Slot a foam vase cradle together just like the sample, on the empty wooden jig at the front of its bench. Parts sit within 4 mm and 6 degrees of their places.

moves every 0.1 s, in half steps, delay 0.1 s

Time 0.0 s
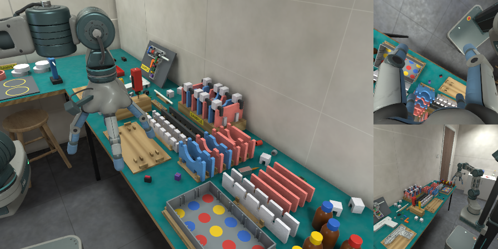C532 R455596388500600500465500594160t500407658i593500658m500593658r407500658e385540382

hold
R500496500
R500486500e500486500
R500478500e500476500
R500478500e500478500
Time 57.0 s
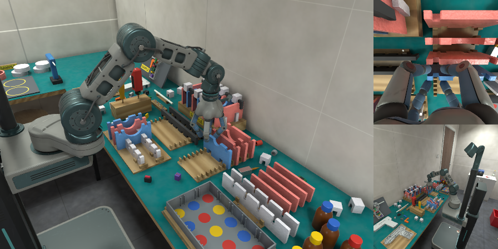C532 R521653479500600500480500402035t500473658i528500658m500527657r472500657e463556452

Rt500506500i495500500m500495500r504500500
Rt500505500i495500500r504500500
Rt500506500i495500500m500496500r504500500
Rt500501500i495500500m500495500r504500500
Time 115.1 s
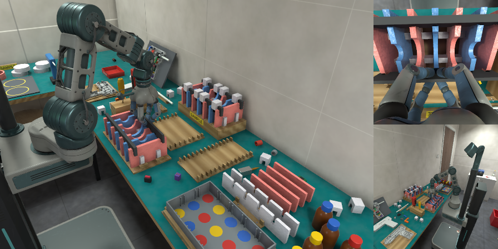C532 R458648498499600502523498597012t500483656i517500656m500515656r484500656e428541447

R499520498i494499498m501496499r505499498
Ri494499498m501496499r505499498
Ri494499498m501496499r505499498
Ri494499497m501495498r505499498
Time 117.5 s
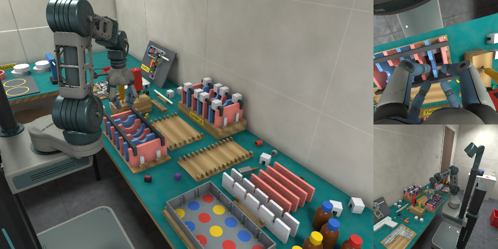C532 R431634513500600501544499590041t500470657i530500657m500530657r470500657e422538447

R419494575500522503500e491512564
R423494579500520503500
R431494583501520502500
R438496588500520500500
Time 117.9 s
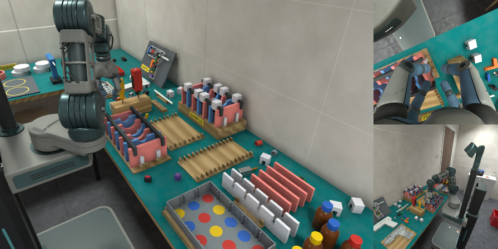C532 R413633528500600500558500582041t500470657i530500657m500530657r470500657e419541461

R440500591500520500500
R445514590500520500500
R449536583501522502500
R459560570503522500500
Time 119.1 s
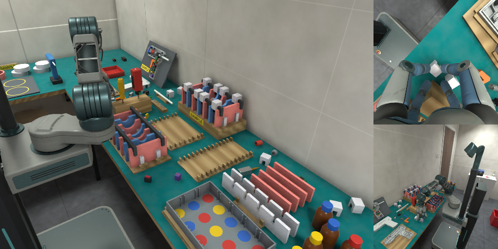C532 R393658559500600500582500558041t500470657i530500657m500530657r470500657e411559498

R500518497
R499534496
R499538496
R499528498
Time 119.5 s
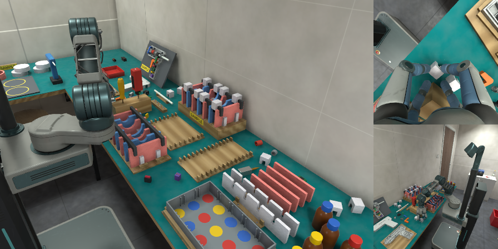C532 R393661559500600500582500558041t500470657i530500657m500530657r470500657e411560499

R500518500
R500508500
R500502500
hold
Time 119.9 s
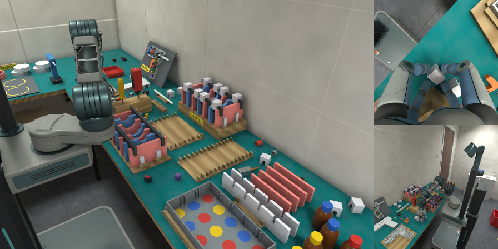C532 R393666559500600500582500558041t500470657i530500657m500530657r470500657e410562500

hold
Rt500505500i496500500m500496500r504500500
hold
Ri496500500m500496500r505500500
Ri498500499m500498499r502500499
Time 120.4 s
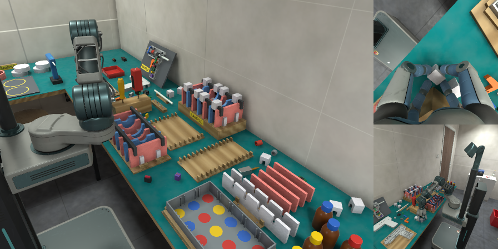C532 R393666559500600500582500558034t500474657i527500657m500527657r473500657e410562500

Rt500501499i498500499m500498499r502500499
Rt500502499
R500486500m500498500
R500462500t500501500i499500500
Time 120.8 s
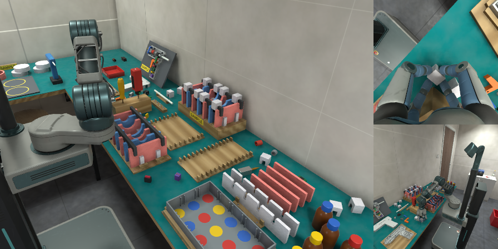C532 R393665559500600500582500558032t500475657i525500656m500526657r475500656e410562500

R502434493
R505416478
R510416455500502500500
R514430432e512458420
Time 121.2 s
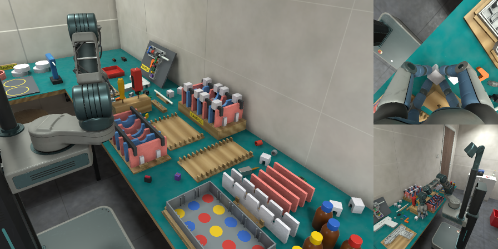C532 R393651556500600500582500558032t500475657i525500657m500526657r475500656e412556495

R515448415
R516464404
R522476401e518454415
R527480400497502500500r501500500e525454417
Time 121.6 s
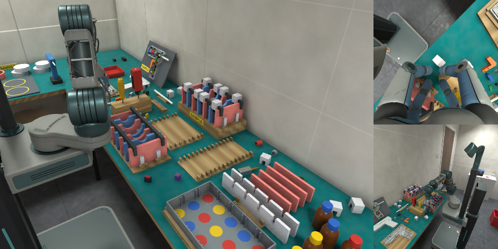C532 R397641537500600501582500557030t500476657i524500656m500525657r475500656e414546476

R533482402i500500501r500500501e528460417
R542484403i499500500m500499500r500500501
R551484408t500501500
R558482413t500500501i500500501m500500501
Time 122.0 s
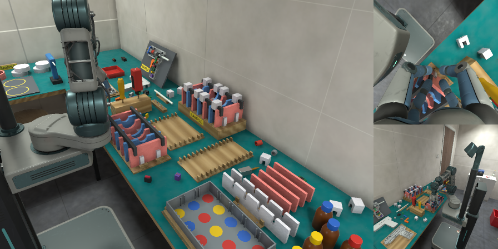C532 R405637516500600501583500556029t500476657i524500657m500524657r475500657e419538457

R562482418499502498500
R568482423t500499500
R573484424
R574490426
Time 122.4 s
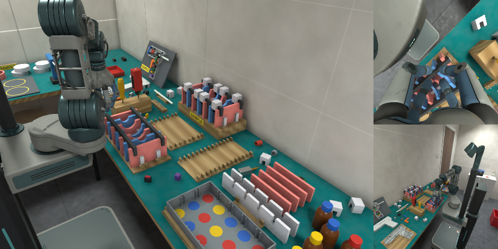C532 R418633499500600501583499555030t500476658i524500658m500525658r475500657e421536436

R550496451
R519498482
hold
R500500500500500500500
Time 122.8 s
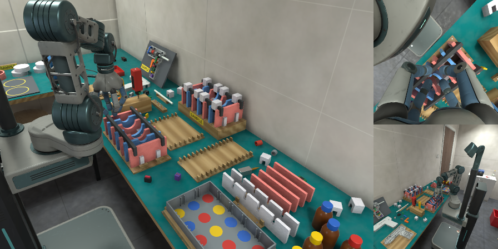C532 R427632491500600500583500555030t500475657i524500658m500525658r475500657e419536426

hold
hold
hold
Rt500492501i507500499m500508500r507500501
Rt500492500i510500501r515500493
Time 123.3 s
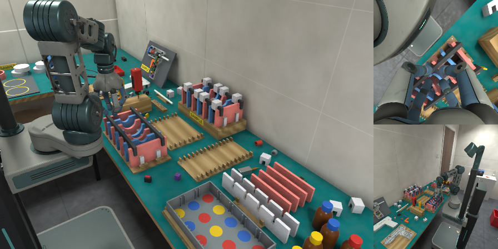C532 R427632491500600501583500555030t500475657i524500658m500525658r475500657e419536425

Ri516500504r515500493
Ri516500504r515500493
Ri517500503r514500492
Ri517500502r514500491
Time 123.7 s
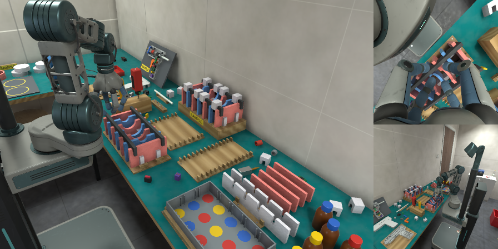C532 R427632491500600501583500555046t500468657i538500661m500532658r490500652e419536425

Ri517500501r513500490
Ri517500500r513500490
Ri517500499r512500489
Ri517500498r511500488
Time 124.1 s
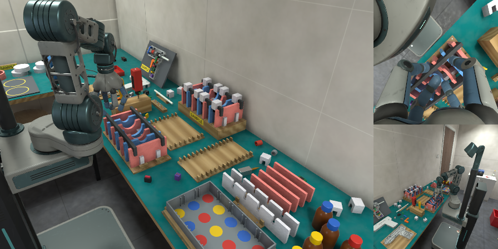C532 R427632491500600501583500555046t500467657i558500663m500533658r506500641e419536425

Ri517500497r511500488
Ri517500497r510500488
R498502504500498500500i517500495r508500488
R487508519500488497500i517500495r505500491
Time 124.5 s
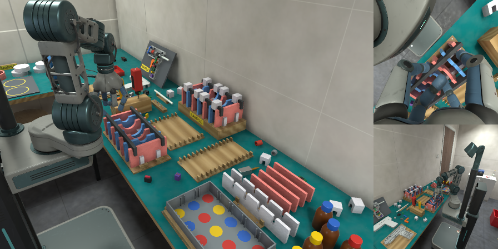C532 R427632491500600501583500556046t500467657i580500660m500533658r520500626e419536426

R474514537502476496500i517500494r503500492
R465520552501468494500i516500493r502500493
R462524557501464494500i516500492r501500494
R459524560501462494500i516500491r501500494
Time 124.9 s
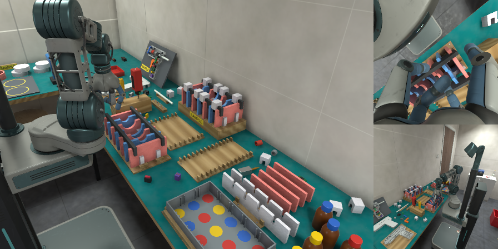C532 R422635497503600501574497567046t500467657i597500654m500533658r524500618e421536433

R458524558501462494500i514500491r500500494
R458524558501462494500i511500493r500500494
R459524557499464493500i508500495r500500494
R459524557499464493500r500500494
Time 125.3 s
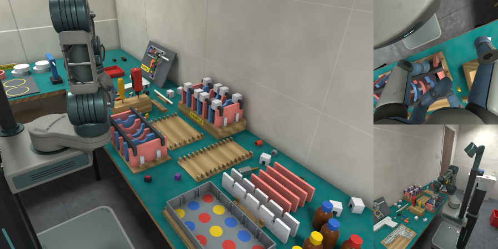C532 R413640510506600502552495585046t500467657i613500644m500533658r524500610e422536450

R460524559499462493500i505500497r500500494
R460522559499462493500i505500497r500500494
R459522557499462493500i505500496r499500494
R458524558498464494500i505500496r499500494
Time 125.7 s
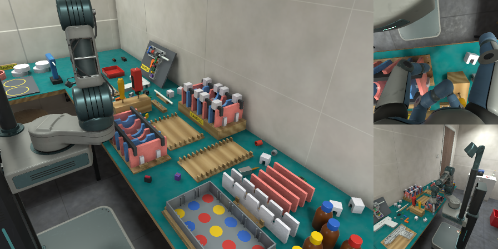C532 R405645523511599503526494596046t500467657i620500640m500533658r524500604e418538466

R459524560498464494500i505500496r499500496
R460524559498464494500
R459524557496462493500
R461526556496462493500
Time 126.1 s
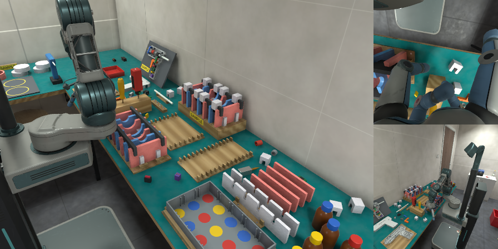C532 R396650535515599504499496600046t500467657i626500636m500533658r523500598e411542482

R462530555496464493500e459532554
R472532541498472494500e466530544
R482534525499480496500
R490524513
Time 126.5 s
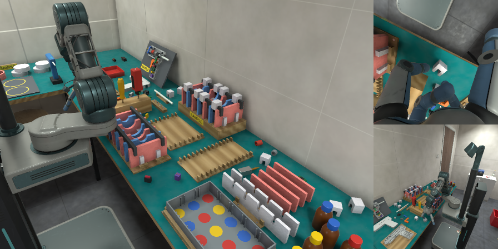C532 R389656546519598505474500597046t500467657i627500635m500533658r523500598e403548494

R498512504
hold
hold
R499500498
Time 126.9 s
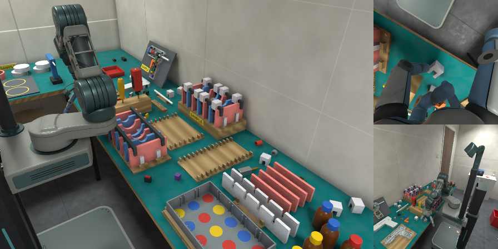C532 R388660548520598506470501595046t500467657i627500635m500533658r523500598e401549497

hold
hold
hold
R500516500
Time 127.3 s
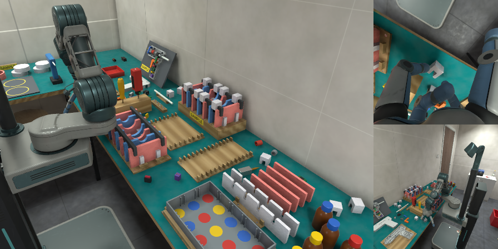C532 R387660548520598506470500595046t500467657i627500635m500533658r523500598e401549497

R500530500
R500536500
R499532498
R499522498
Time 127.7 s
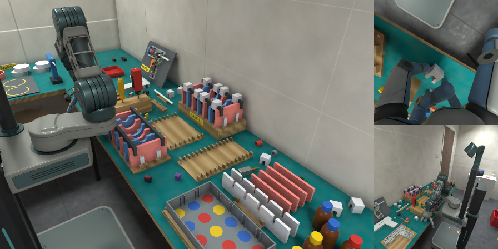C532 R387666548520598506470501595046t500467657i627500635m500533658r523500598e399552499

R500512500
hold
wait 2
Rt500508500m500492499
hold
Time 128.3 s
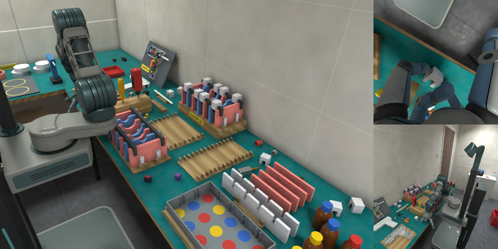C532 R387668548520598506470500595046t500467657i627500635m500533658r523500598e398553500

Rt500507500
hold
Rt500502500m500497500
Rt500502500m500496500
Rt500503500m500494501
Rm500494500
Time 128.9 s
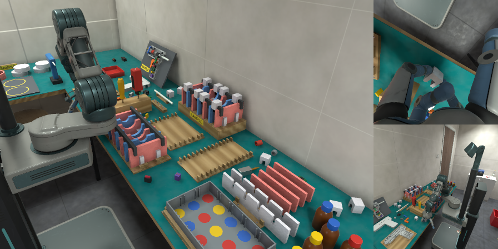C532 R387668548520598506470500595031t500475658i627500635m500525658r523500598e398553500

Rt500504499m500493499
Rt500504498m500494497
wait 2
R502472499501500502500
R503438497502502506500
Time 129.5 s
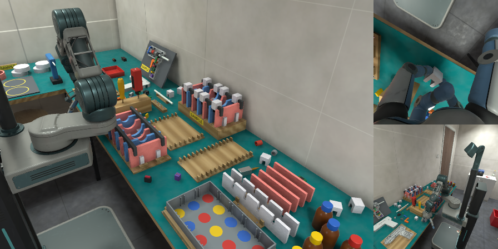C532 R387668548520598506470500595028t500477657i627500635m500523658r523500598e398553500

R514412489504508515500
R529404479506514523500
R550412464506516526500
R569428451506514526500
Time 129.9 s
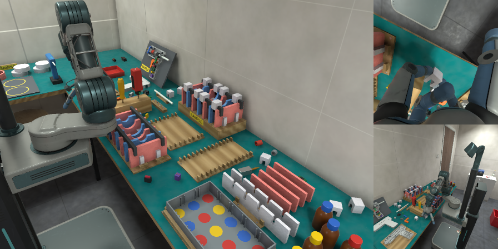C532 R390652546510599509475494597027t500477657i627500635m500523658r523500598e408544488

R581450441505514527500
R587466436503514529500
R593478436503516529500
R597484438503516529500
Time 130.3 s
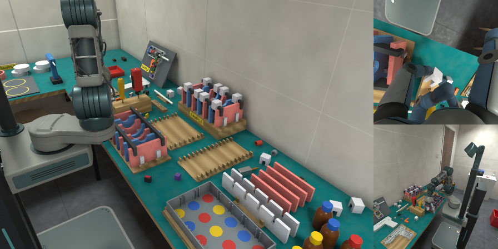C532 R406640534492599513488486598027t500477657i627500635m500523658r523500598e422538465

R599486441501514530500
R603486449501514530500
R606486456500514528500
R607486463500514528500
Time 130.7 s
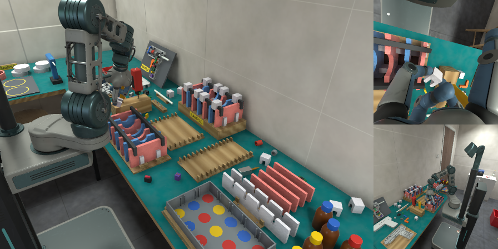C532 R426636522472595517502483598026t500477657i627500635m500522658r523500598e429538453

R611486471499514530500
R613488477499512530500
R614498481497512528500
R611510484497512528500e624566530
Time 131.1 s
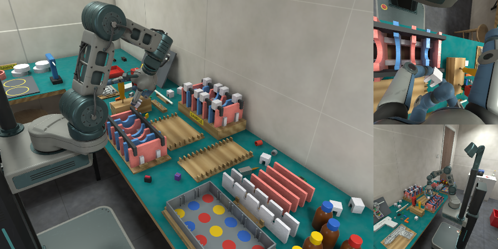C532 R449633515455587521515484598026t500477657i627500635m500522658r523500598e444542455

R602538488496512529500
R588566490496512529500
R563590495494512531500e610598539
R540602498496510529500e590598540
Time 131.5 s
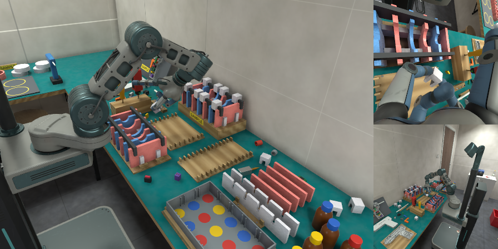C532 R470639512439576524526491596026t500477657i627500635m500522658r523500598e470558461

R520596502496508524500e565588535
R507578505496506517500e540574524
R501548504496504508500e518540516
R501520502
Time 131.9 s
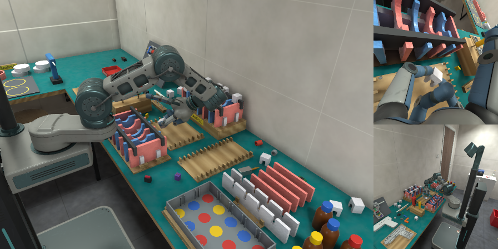C532 R476658511428564526533499594026t500477657i627500635m500522658r523500598e485578467

hold
R501500502
hold
hold
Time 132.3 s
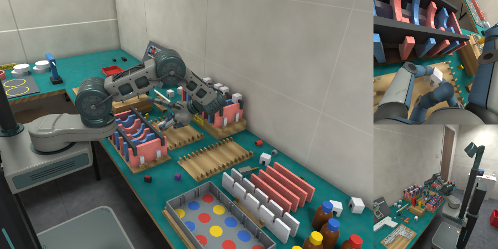C532 R476661511427563526534500594026t500477657i627500635m500522658r523500598e486579468

R498508501
R500516500
R502518499
R504514499
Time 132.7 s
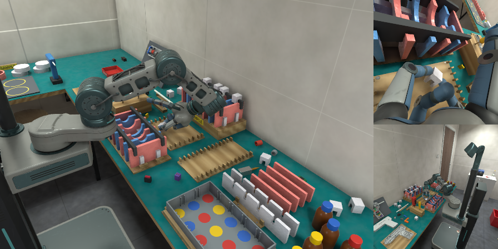C532 R476663511427563526534500594026t500477657i627500635m500522658r523500598e486581468

R507510496
R512508495
R515508496
R515510496
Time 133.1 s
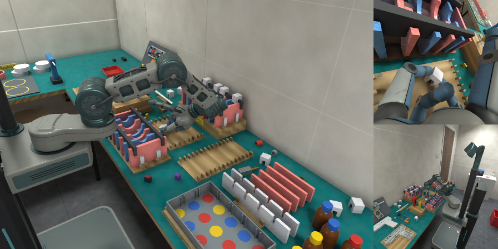C532 R478665510427564526534500594026t500477657i627500635m500522658r523500598e487583468

hold
hold
hold
Rt500487499m500507499
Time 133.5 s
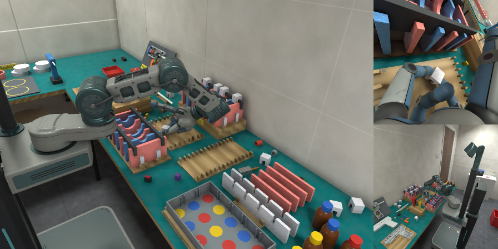C532 R479666510427564526534500594026t500477657i627500635m500522658r523500598e488586468

Rt500491496
Rt500491496
Rt500490500m500509500
Rt500492503m500510500
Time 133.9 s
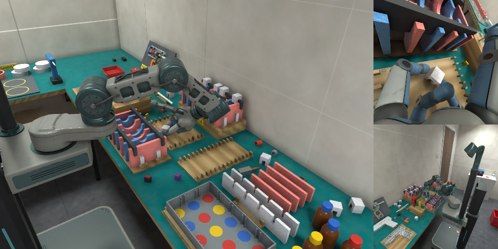C532 R479666510427564526534500594041t500468654i627500635m500528657r523500598e488586468

Rt500495504m500509501
hold
hold
hold
